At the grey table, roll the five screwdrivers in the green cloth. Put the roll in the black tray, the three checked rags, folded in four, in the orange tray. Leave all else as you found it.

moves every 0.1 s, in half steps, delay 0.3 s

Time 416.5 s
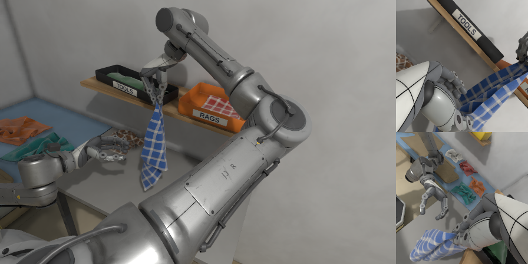C535 R481583403514599497403514521000t517544635i527553635m506553636r489551631e545554332 L457625388599514509509500400044t514479634i525419635m507419635r488419631e331653352

Rt503525490
Rt503525490
R500498496t503525490
Rt503525490
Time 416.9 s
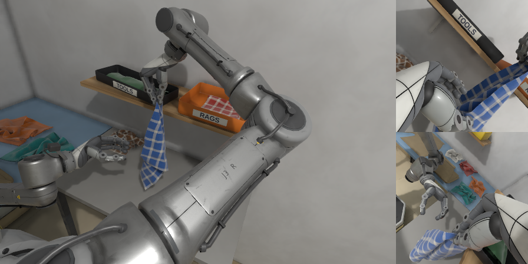C535 R481583402514599497403514521000t517544635i527553635m506553636r489551631e545554332 L457625388599514509509500400044t514479634i525419635m507419635r488419631e331653352

Rt503525490
Rt503525490
Rt503525490
Rt503525490
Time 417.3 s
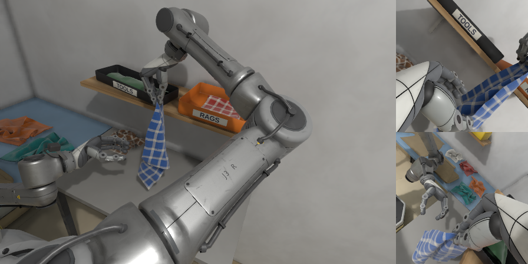C535 R481583402514599497403514521000t517544635i527553635m506553636r489551631e545554332 L457625388599514509509500400044t514479634i525419635m507419635r488419631e331653352

Rt503525490
Rt503525490
Rt503525490
Rt503525490
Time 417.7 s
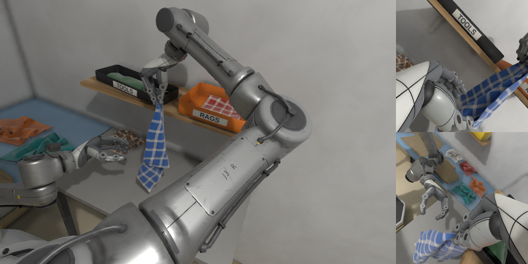C535 R481583402514599497403514521000t517544635i527553635m506553636r489551631e545554332 L457625388599514509509500400044t514479634i525419635m507419635r488419631e331653352

Rt503525490
Rt503525490
Rt503525490
Rt503525490
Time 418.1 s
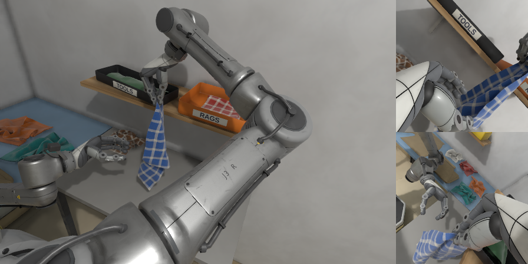C535 R481583402514599497403514521000t517544635i527553635m506553636r489551631e545554332 L457625388599514509509500400044t514479634i525419635m507419635r488419631e331653352

Rt503525490
Rt503525490
Rt503525490
Rt503525490
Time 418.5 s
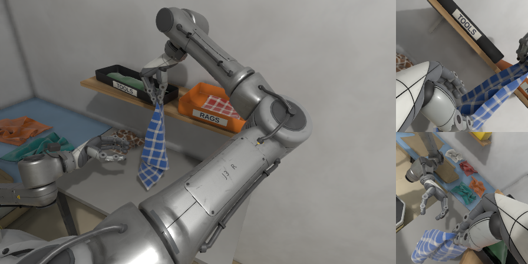C535 R481583402514599497403514521000t517544635i527553635m506553636r489551631e545554332 L457625388599514509509500400044t514479634i525419635m507419635r488419631e331653352

Rt503525490
Rt503525490
Rt503525490
Rt503525490
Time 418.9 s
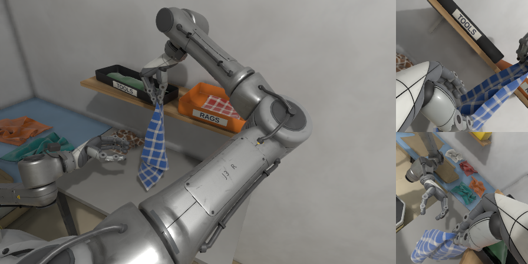C535 R481583402514599497403514521000t517544635i527553635m506553636r489551631e545554332 L457625388599514509509500400044t514479634i525419635m507419635r488419631e331653352

Rt503525490
Rt503525490
Rt503525490
Rt503525490
